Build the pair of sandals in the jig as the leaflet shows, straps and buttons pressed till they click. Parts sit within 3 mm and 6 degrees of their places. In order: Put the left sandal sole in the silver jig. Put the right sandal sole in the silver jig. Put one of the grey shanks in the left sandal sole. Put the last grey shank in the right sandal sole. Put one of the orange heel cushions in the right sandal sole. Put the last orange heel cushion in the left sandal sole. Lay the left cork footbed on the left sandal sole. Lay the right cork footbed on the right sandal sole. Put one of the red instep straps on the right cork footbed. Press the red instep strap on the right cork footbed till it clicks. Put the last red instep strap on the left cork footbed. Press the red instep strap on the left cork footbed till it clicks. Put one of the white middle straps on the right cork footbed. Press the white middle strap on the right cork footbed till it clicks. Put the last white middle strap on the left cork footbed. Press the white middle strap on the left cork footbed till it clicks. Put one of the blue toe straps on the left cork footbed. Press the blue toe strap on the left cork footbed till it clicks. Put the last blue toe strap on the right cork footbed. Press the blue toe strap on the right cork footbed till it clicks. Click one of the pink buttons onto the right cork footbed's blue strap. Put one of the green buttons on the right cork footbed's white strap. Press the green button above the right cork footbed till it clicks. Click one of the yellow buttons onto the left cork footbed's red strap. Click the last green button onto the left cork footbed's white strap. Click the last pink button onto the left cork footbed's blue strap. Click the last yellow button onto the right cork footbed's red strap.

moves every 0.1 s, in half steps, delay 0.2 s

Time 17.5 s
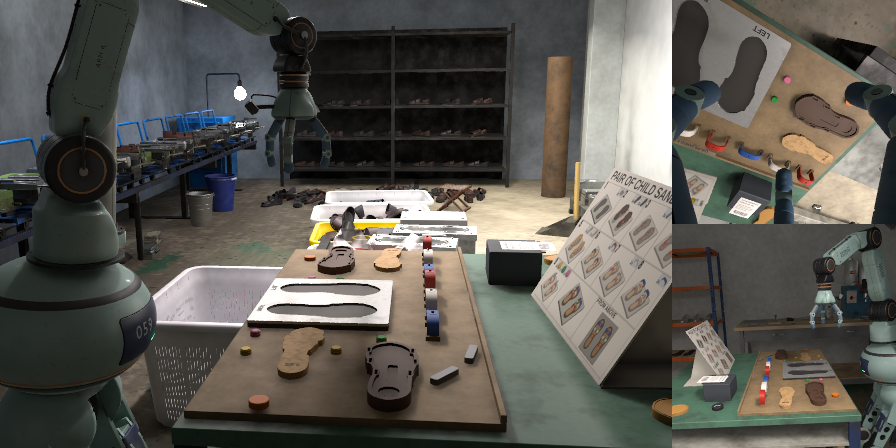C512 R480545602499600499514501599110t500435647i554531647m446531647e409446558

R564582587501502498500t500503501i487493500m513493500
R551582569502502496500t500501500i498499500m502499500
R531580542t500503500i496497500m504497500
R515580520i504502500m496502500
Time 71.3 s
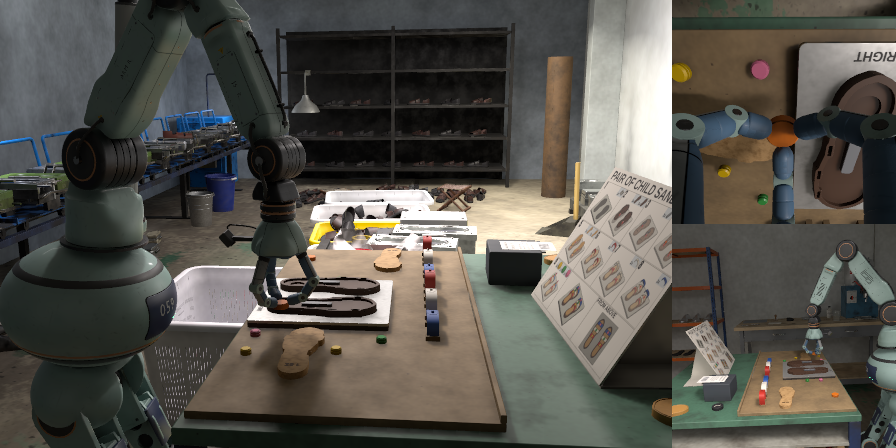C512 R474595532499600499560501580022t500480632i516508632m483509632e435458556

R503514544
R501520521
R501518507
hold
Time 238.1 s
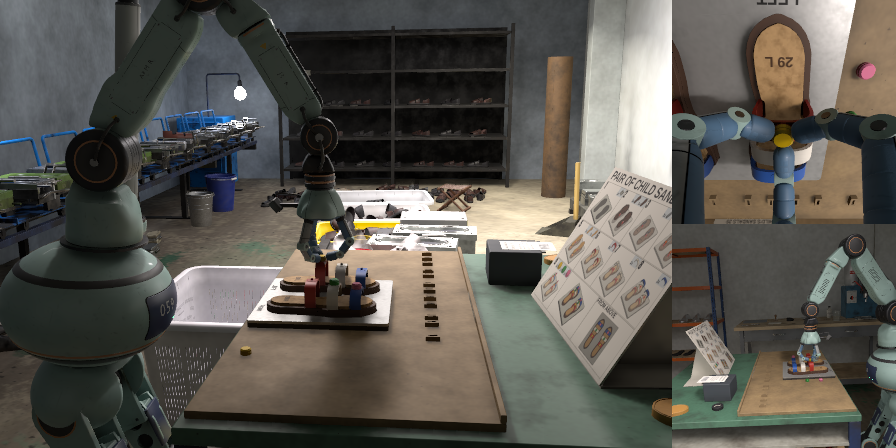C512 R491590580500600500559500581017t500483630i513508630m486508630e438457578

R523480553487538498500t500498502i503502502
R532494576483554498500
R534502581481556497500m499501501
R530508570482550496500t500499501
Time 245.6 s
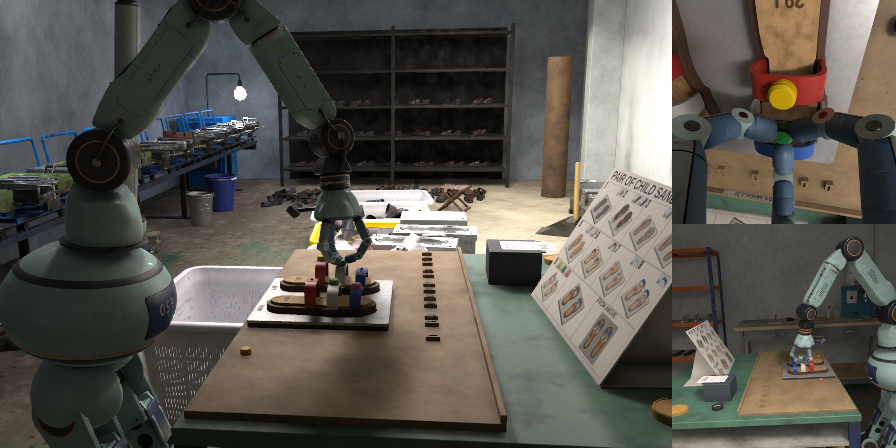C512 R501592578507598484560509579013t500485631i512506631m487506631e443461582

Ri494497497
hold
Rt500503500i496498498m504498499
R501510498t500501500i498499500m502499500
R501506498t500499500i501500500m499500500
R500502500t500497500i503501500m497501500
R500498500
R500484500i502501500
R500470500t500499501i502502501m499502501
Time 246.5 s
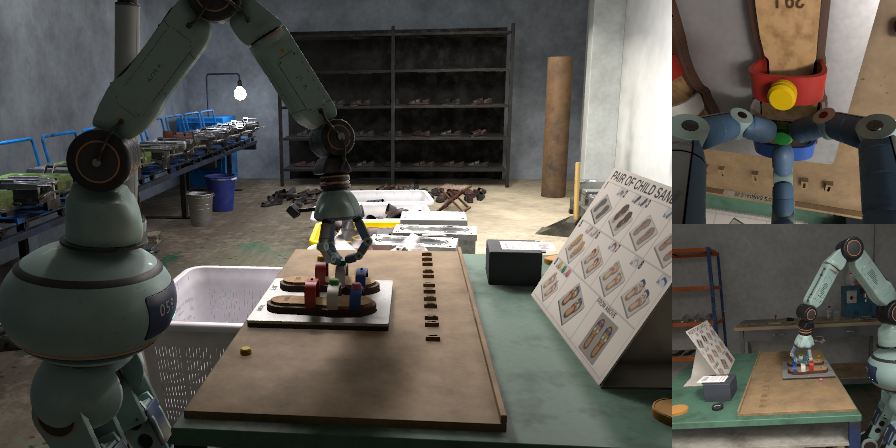C512 R501592578507598484560509580014t500484631i513507631m487506630e443461582

R496460505500504500500t500499501m499502501
R491458513500508500500t500498501i502502501
R478474536500520500500m498501501
R463492558502534501500i501501501m499501501
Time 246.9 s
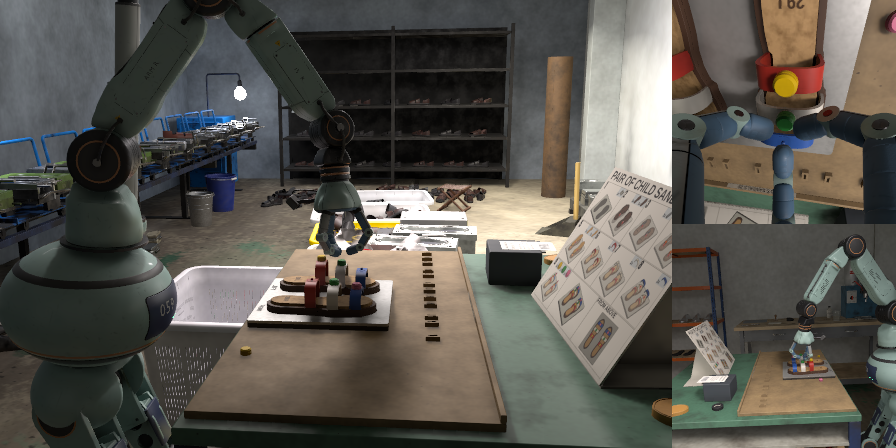C512 R500586579506598484561509579020t500482632i516508631m484508631e440458582

R450500576502546501500m499501501
R444502586500552500500
R452504575500546500500
R465510554502534501500
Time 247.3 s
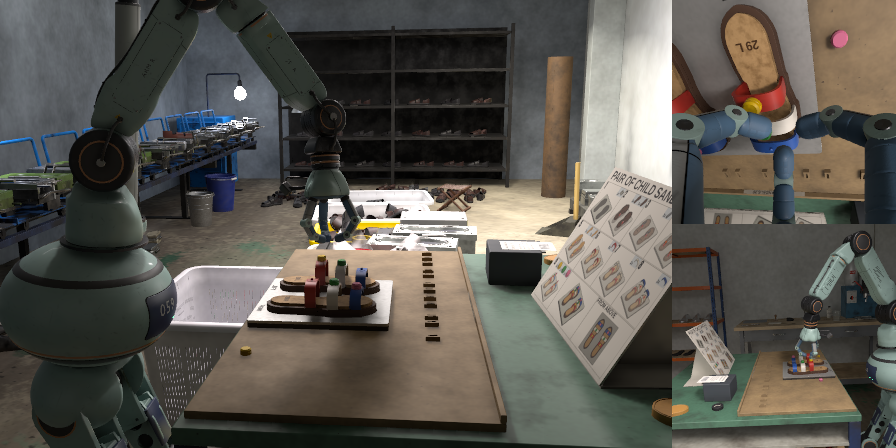C512 R493583590503598483578509562023t500480632i517510632m483510632e435456586

R481530531502520501500
R492550512
R498564504
R500568500
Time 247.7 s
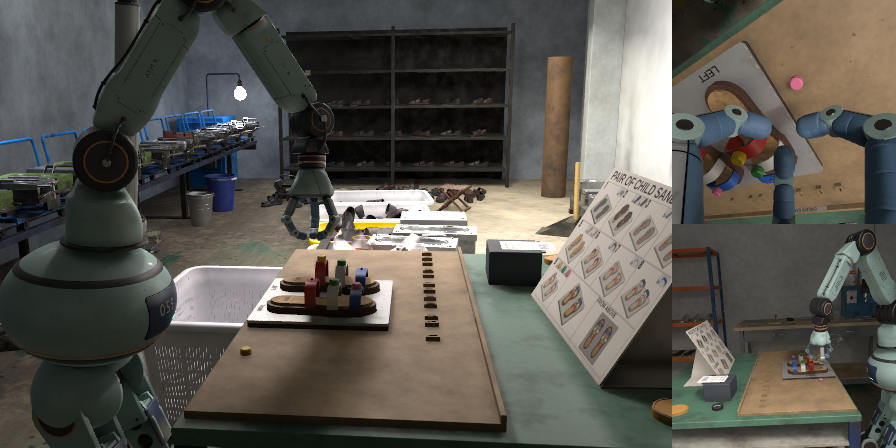C512 R485586603498598482591509540023t500480632i517510633m483510632e435457592

R500554500
R500534500
R498518499
hold
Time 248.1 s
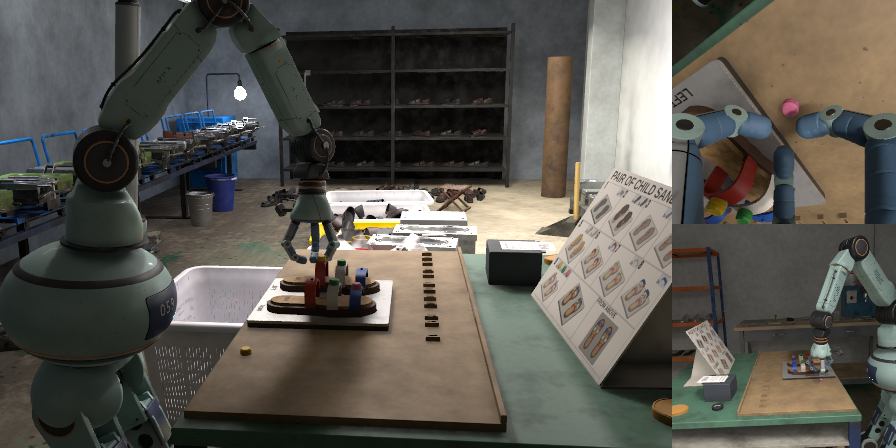C512 R485599603498598482591509539023t500480632i517510633m483510632e443463596

R500500500
hold
R500502500
R501512503
R500524504
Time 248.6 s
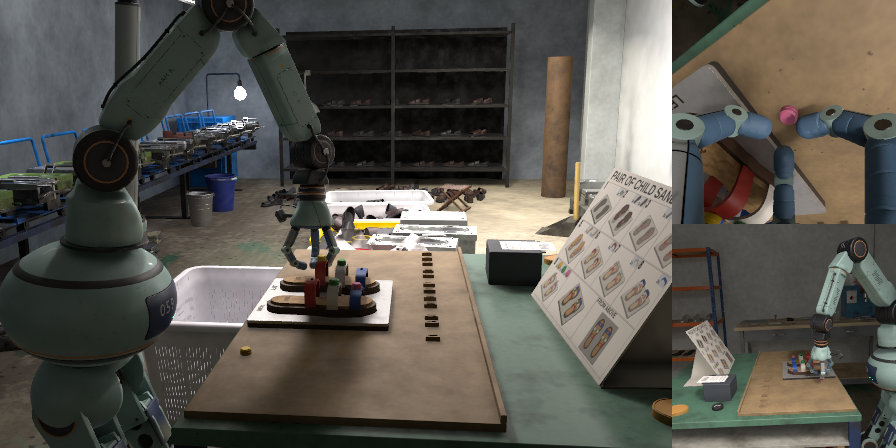C512 R485601603498598483591509540023t500480632i517510633m483510632e445464596

R500528504
R501526503
R500516500
hold
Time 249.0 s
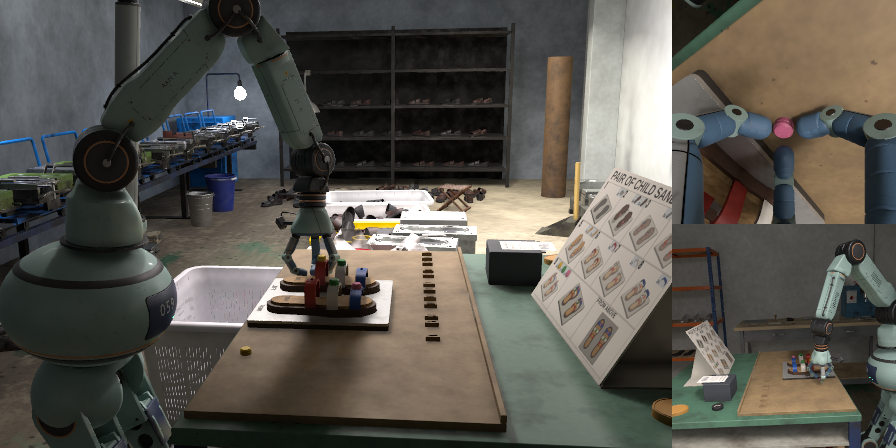C512 R485606604498598483591509539023t500480632i517510633m483510632e447467597

hold
R501502498500502500500t500505500i496498500m504498500
R499502497
R500502496m504498500
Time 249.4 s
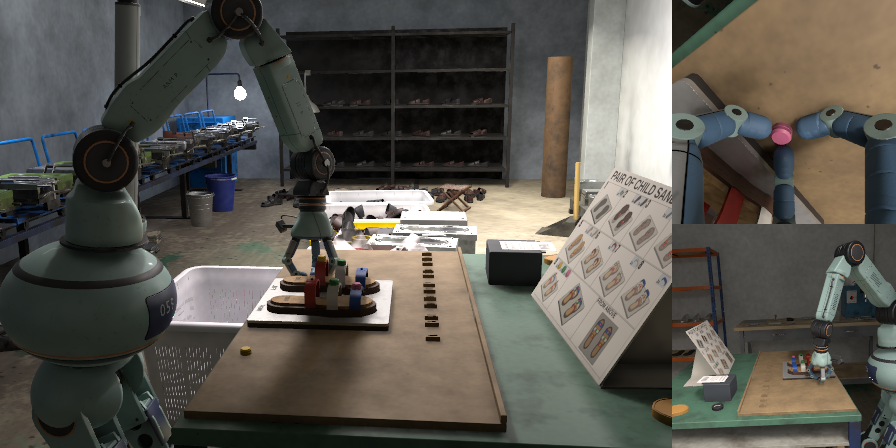C512 R485607604498598483591509539023t500480632i517510632m483510632e449468598

Rt500504500i497498500m504498500
Rt500499500i497498500m500499500
Ri499499501m500499500
Rt500501499i498499499m503498498
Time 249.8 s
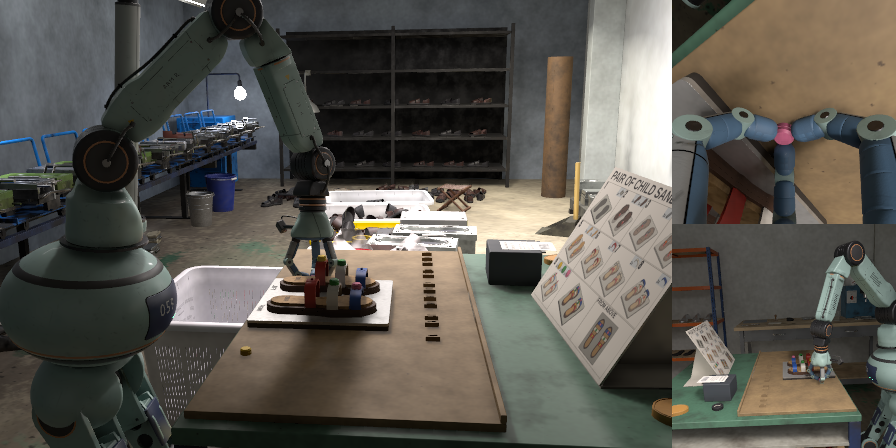C512 R485607603498598483592509539014t500485632i513507632m487508633e449468598

Rt500504498i496498497m506497496
hold
hold
R500496500
R500490500m504497498
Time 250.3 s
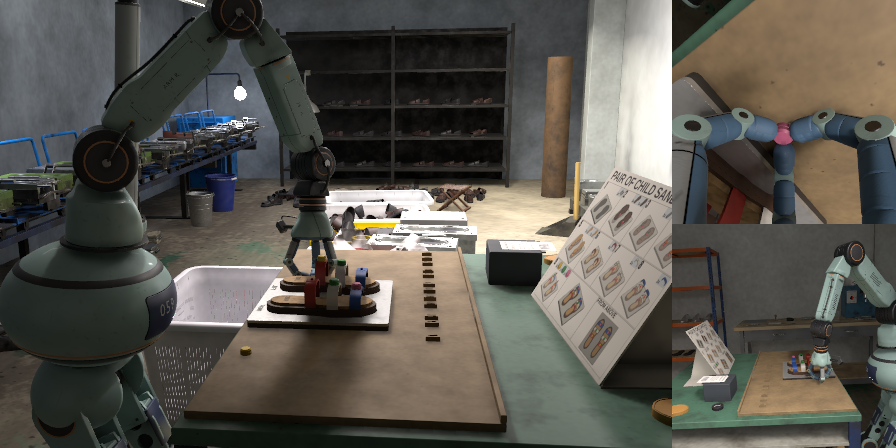C512 R485608603498598483592509539013t500485632i512507632m488507632e449468598

R498482499
R498478499
R500484500
hold
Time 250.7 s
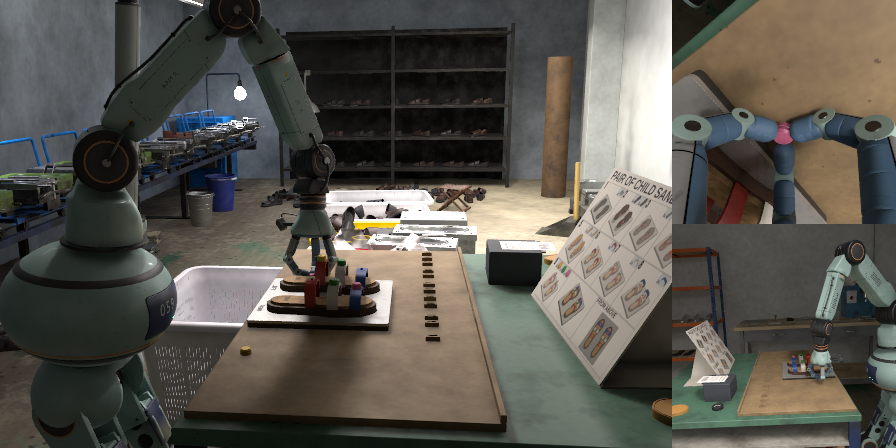C512 R485605603498598483592509539013t500485632i512507632m488507632e447467597

hold
hold
R500482500
R500460500
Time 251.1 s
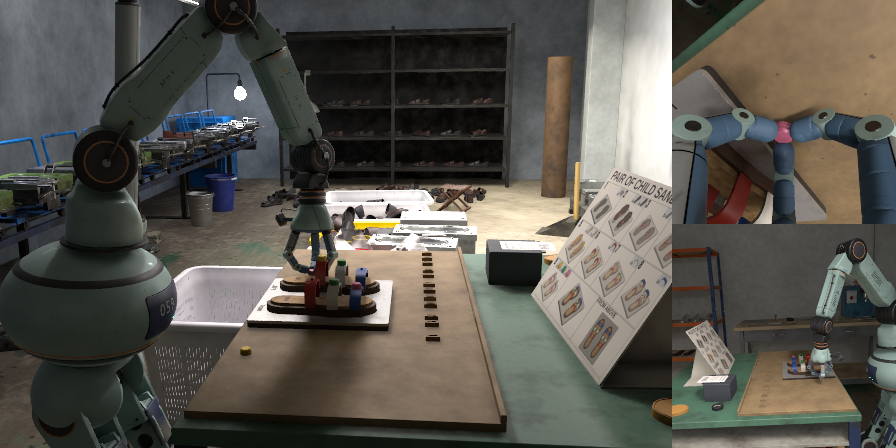C512 R485603603498598483592509539012t500485632i512507632m488507632e446466597

R498436499
R501422498
R504426495500496500500
R511444487500492500500t500503498i495497496m505498497
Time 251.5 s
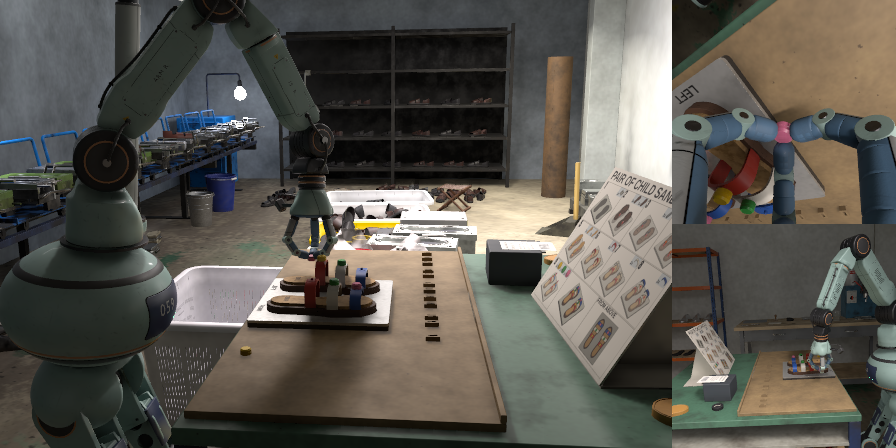C512 R485593603498599483592508539012t500485632i512507632m488507632e441461595

R532470467499482502500t500504498i494497496m506497496
R555490447499470502500t500503498i495497496m505498497
R574500427500460500500i496498497m504498497
R583500416500452500500i495497497
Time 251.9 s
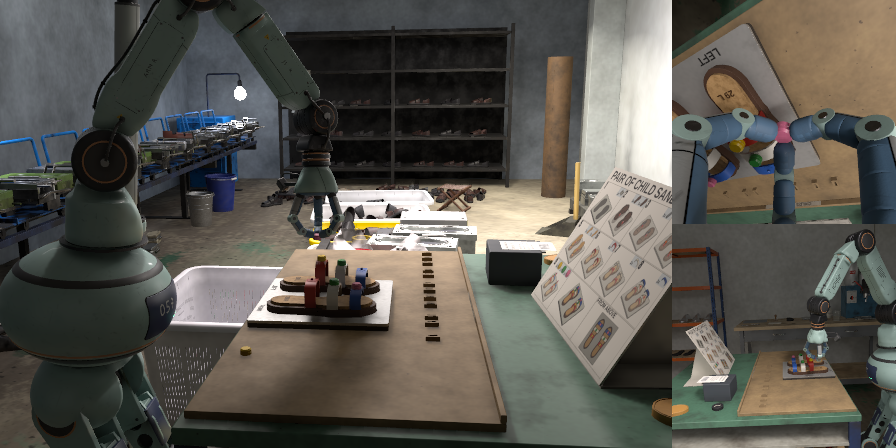C512 R489583598500599483587509548012t500485632i512507632m488507632e434456590

R578500418498454499500i494497496m505497497
R566504430498462499500t500504497m506497496
R544518455498474499500
R525532477498486499500
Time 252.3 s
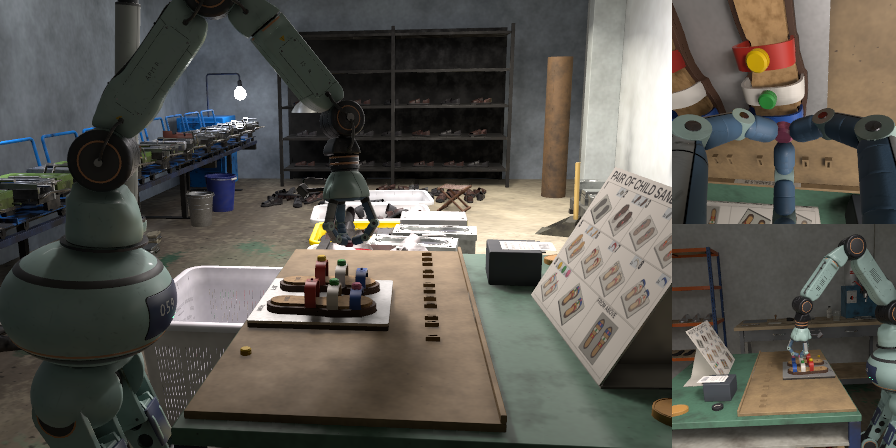C512 R506583581505599484567509574012t500485632i512507632m488507632e441459583

R511536492499494497500t500503498i495497496m505497497
R503532499499498497500t500502499i496498497m504498498
R497520501
hold
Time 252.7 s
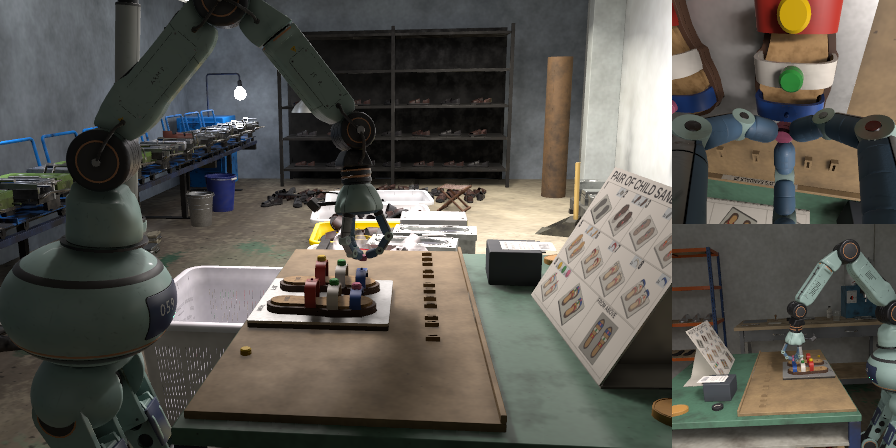C512 R511590576507599485559509580012t500486631i512507632m488507632e447464581

R500500500
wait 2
R500502500
R498504499
R498506499
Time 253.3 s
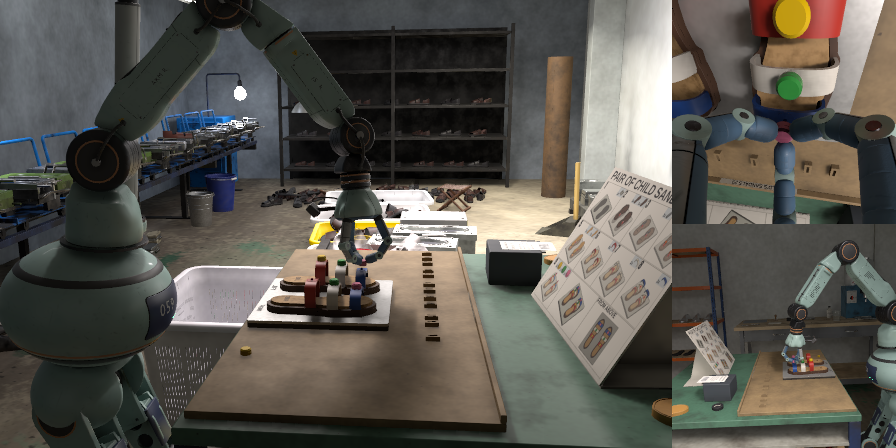C512 R511591576507599484559509580012t500486632i512507632m488507632e448465581

R500506500
R500506500
R500504500
hold
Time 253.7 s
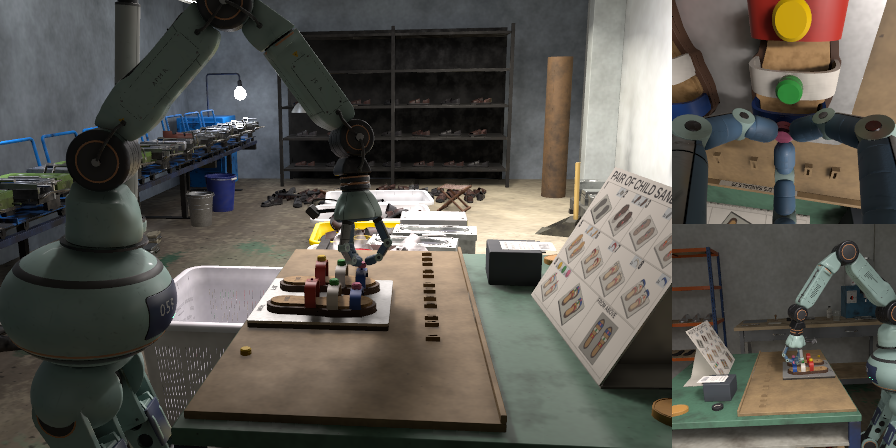C512 R511592576507599484559509580012t500486632i512507632m488507632e448465581

hold
R500506500
R500510500
R500512500
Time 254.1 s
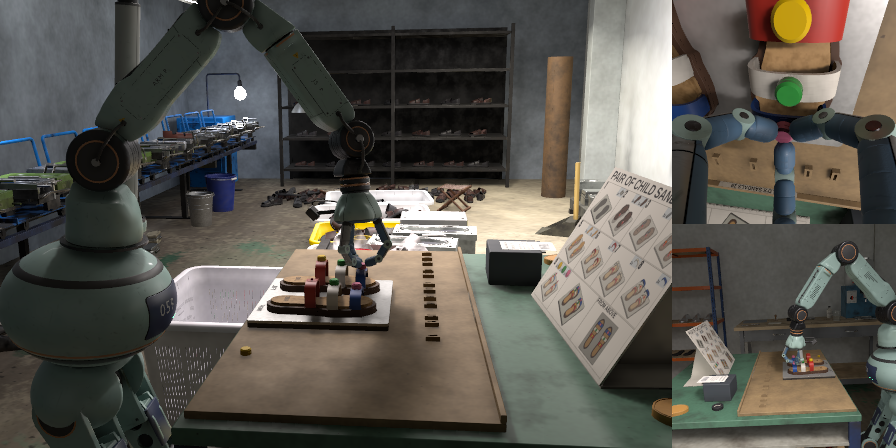C512 R511593576507599484559509580012t500485632i512507632m488507632e449465581

R500514500i494498497
Rt500503498i494498496m505497497
Rt500504499i493498496
hold
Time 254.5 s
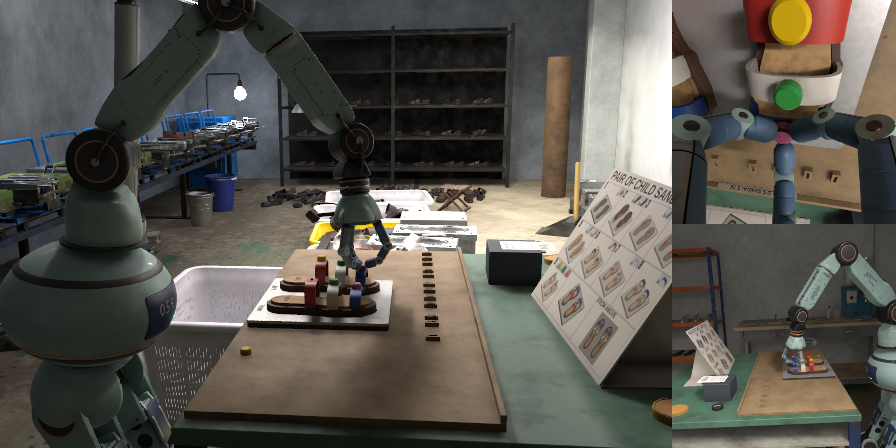C512 R511594576507598484559508580013t500485631i512507631m488507631e449466581

hold
R500508500t500502499i496499498m503499499
R500506500t500500499i500499500m501500500
R500502500t500498500i502501500m498501500
R500498500t500495500i504502500m496502500
R500482500
R501464498t500497501i503502501m496502501
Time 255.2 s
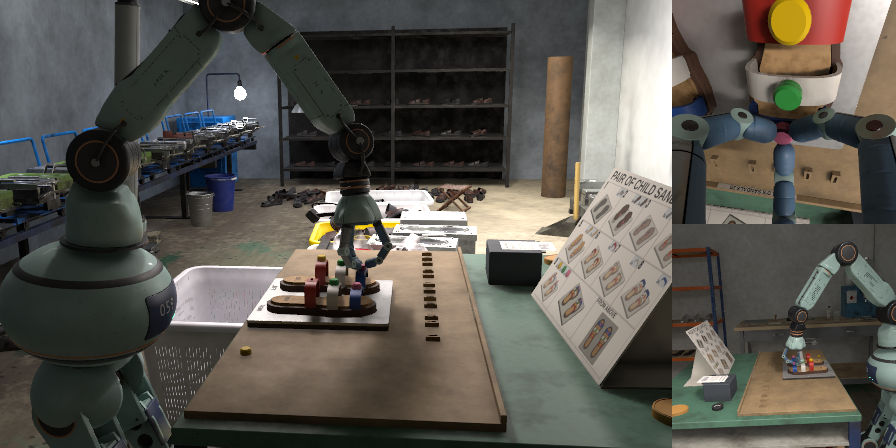C512 R510594576507598484559509580013t500484630i513507631m488507631e449466581

R498452495i503502501
R493450488500502500500t500499501m498501501
R477468469502504501500t500499501i502502501m498501501
R461488443504508502500
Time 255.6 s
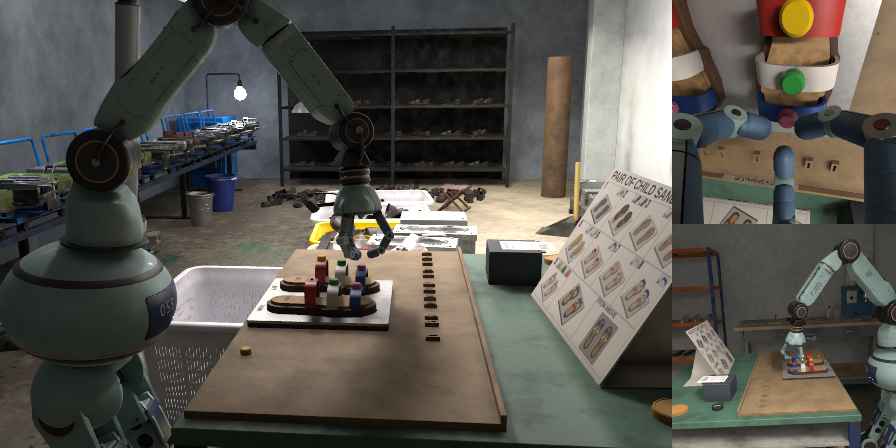C512 R510587575507598484559508580023t500480631i517509632m483509631e445463581

R446498418506512501500
R436500402508514502500
R431500395508514502500
R429500394505514503500
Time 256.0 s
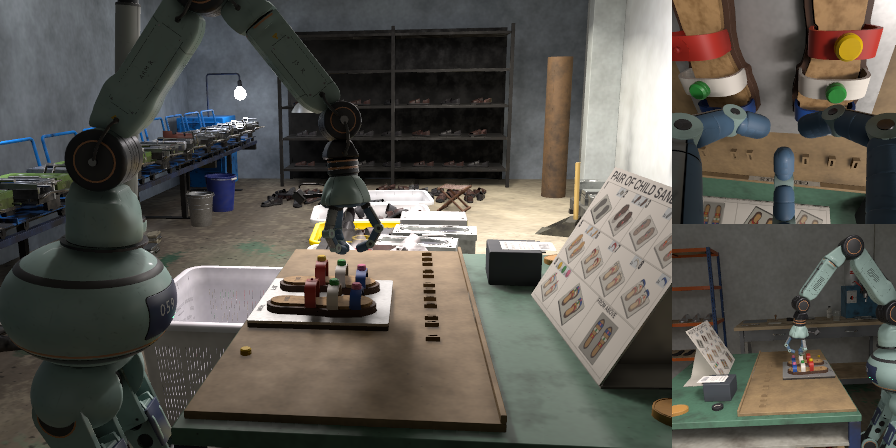C512 R503583564506599487564506577026t500479632i518511633m482510632e438458575

R429500394505516503500
R429500394505516503500
R429500394505514503500
R429502394505514504500
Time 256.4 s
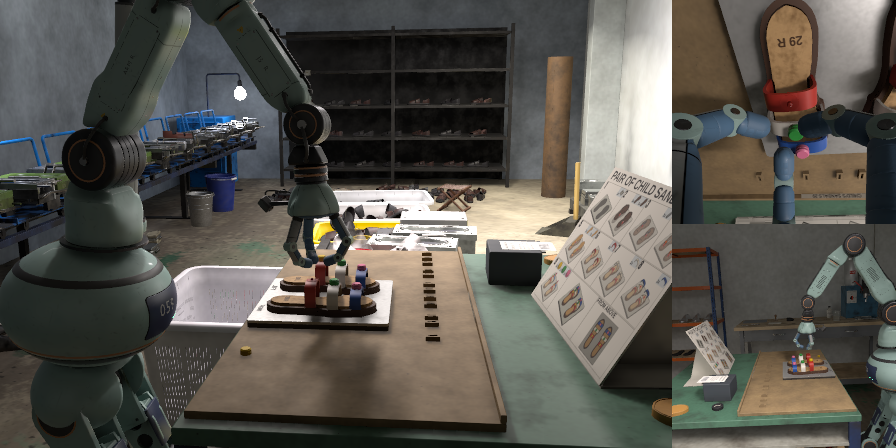C512 R487583541504600492572502569026t500479632i518511633m482510632e431454565

R431502395505514504500
R436500400505514503500
R446502416505512504500
R458508435503510504500
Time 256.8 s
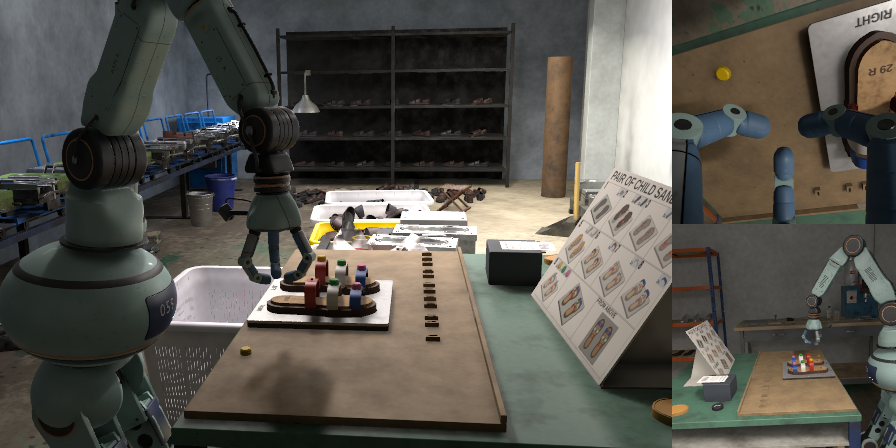C512 R471583519502600497579500561026t500479632i518511633m482510632e426454555

R476528464
R490550484499502502500
R497566496
R501572498
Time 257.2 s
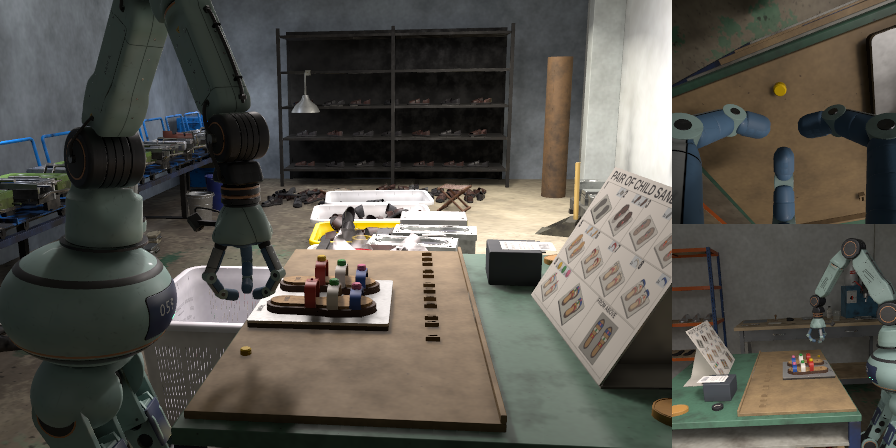C512 R462586505501600500583499556026t500479632i518511633m482510632e425456547

R502558501
R502538501
R500518500
hold
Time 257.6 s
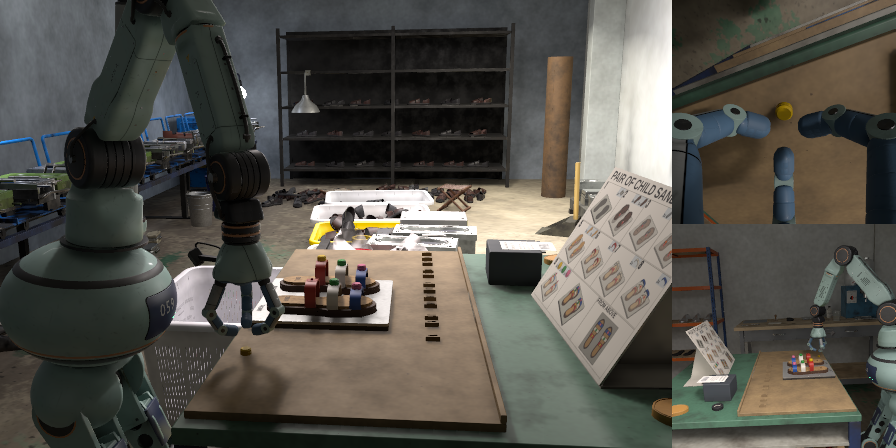C512 R461600504500600500583500555026t500479632i518511633m482510632e432463540

hold
hold
R499512502
R497524501
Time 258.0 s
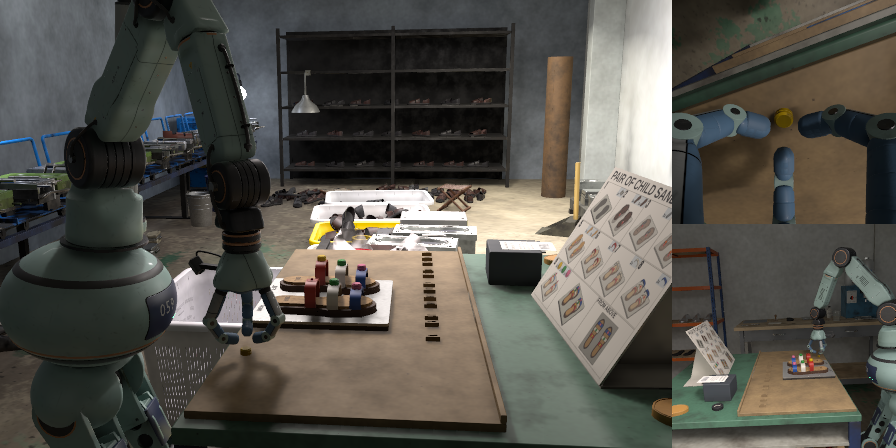C512 R461602504500600500583500555026t500479632i518511633m482510632e433464539

R498528499
R500526500
R500516500
hold
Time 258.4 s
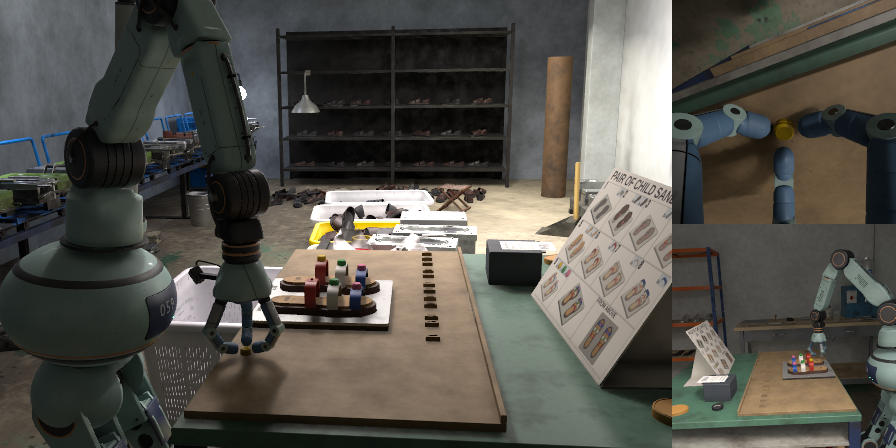C512 R461607504500600500583500555026t500479632i518511633m482510632e435467537

hold
Rt500505500i491495500m509495500
hold
Rt500505500i496497500m504498500
